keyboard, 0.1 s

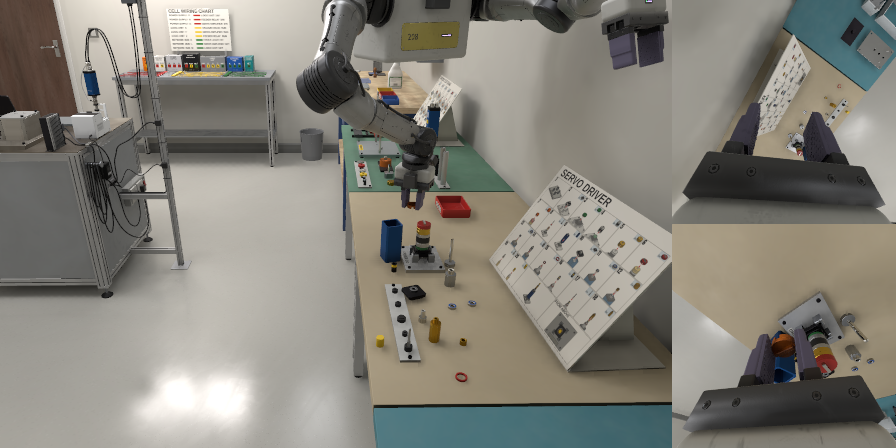R 208 501 1206, 0 100 0, 90 0 -43, 27. L 523 95 880, 16 93 -32, -92 2 -40, 55. Base. Camera 633, 0 42 91, 100 0 0

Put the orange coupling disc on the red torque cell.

R> d5 r1 s20 q1 x11
